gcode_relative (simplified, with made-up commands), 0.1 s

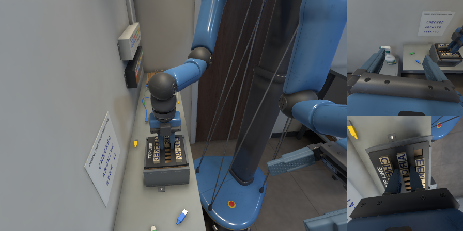R 473 106 112, 0 0 -100, -93 36 0, 25. L 402 455 292, 84 -33 -42, -43 -89 -16, 94. Base. Camera 620 515 552, -32 -74 -59, -91 42 -3

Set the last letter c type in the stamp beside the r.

T1 G91 G1 X0.1 Y0.4 Z-0.1 A0.0 B0.0 C0.0 S32.2
